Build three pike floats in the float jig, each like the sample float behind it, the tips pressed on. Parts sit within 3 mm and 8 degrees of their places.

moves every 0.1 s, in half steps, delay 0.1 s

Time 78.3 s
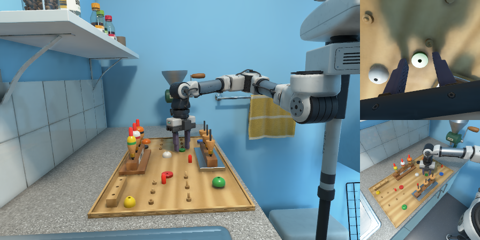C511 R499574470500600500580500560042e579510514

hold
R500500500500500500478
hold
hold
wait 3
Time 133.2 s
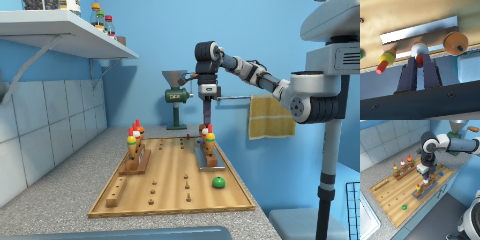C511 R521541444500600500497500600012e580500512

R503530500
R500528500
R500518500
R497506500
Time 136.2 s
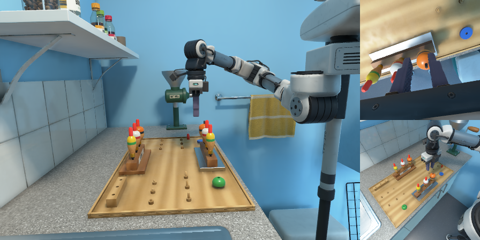C511 R512538463499600501509499600028e585502514

R476546593500516500500e529510508
R481548592500516500500
R486548593500518500500
R488548593500518500500
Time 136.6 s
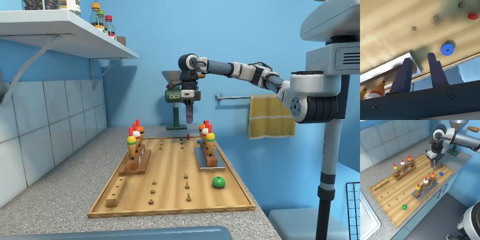C511 R507549484500600500522500597028e592505516

R493546593500516500500
R498548593500516500500
R501546590500516500500
R504538576500514500500
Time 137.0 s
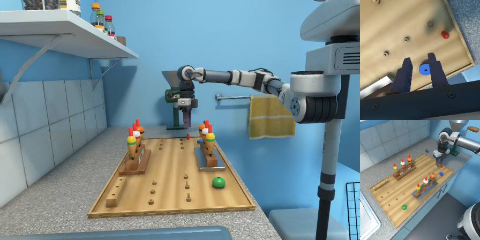C511 R506558501500600500532500595028e595510517

R504528556502510501500
R504516531
hold
R500498500500500500500
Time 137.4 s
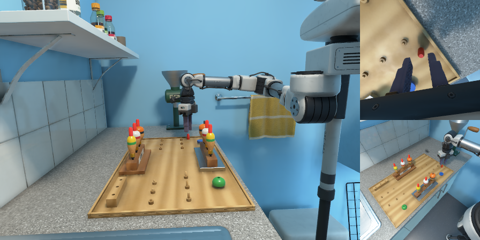C511 R506564513500600500539500592028e598514518

hold
R500502500
R500514500
R500528500
R500530500
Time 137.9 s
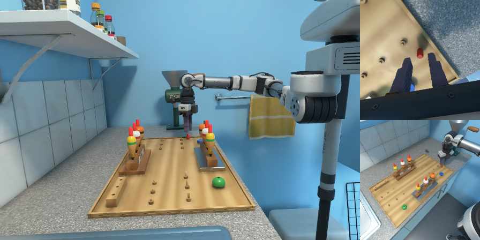C511 R506566513500600500540500592028e598515518

R500524500
R500512500
hold
hold
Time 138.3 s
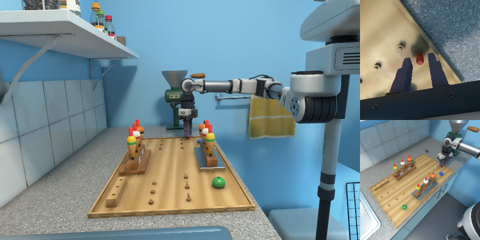C511 R506570513500600500540500592028e598516518

R500500500500500500472
hold
hold
hold
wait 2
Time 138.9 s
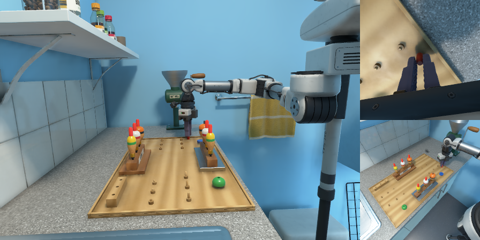C511 R506570513500600500540500592012e598516518

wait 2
R503472490500498500500
R506444477500494500500
R514430447500486500500
R519436424500482500500
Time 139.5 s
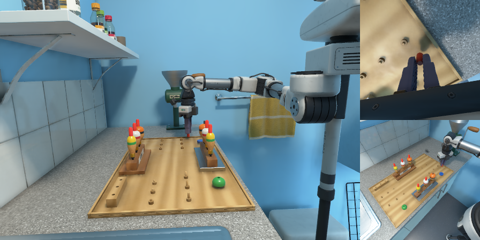C511 R507565511500600500538500593011e598514518

R523440409500478500500
R524440407498478499500
R524440404498476499500
R524440404498476499500
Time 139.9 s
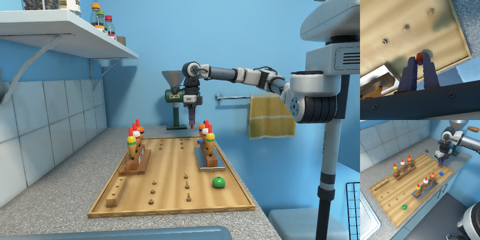C511 R512550492500600500522500597011e599505516

R524442404500478500500
R524442407500478500500
R522444413498478499500
R519452421498480499500e475466486
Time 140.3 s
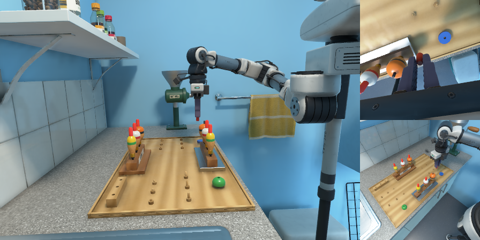C511 R517538472499600501506499600011e595499514

R513480441498486499500
R508506463500492500500
R504514485
R501506496
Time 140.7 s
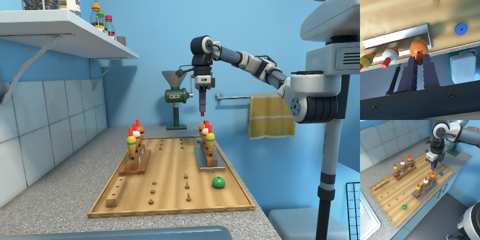C511 R519535461500600500497500600011e592496513

hold
hold
R503510502
R506518502
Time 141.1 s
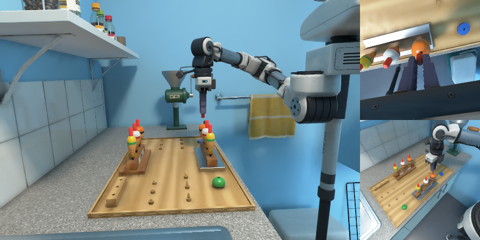C511 R519535461500600500497500600011e592496513

R506520502
R503518500
R503520500
R503524500
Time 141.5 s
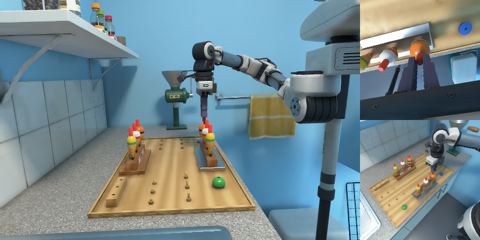C511 R520539461499600500497500600011e593498514

R503530500
R501530498
R500528500
R500520500
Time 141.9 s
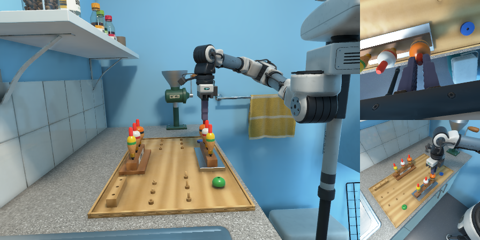C511 R521541461499600500497500600012e594500515

R499506502
R499492502
R499490502
hold
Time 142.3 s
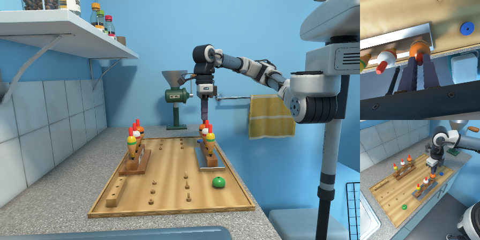C511 R521540461500600500497500600011e594500514

R500496500
hold
hold
hold
R500502500502500501500
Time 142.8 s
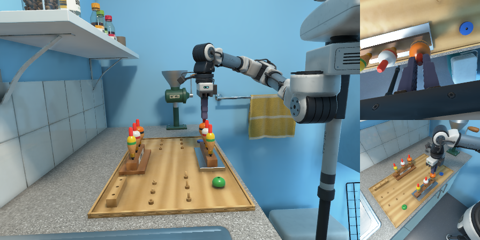C511 R521540461500600500497500600011e593499514

R500504500503500502500
R500506500
R500506500502500501514
hold
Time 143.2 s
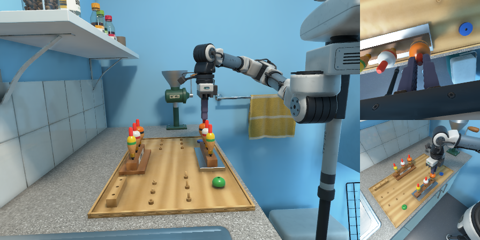C511 R521541461499600502497498600011e594499514

hold
hold
hold
hold
R501472498e504482495
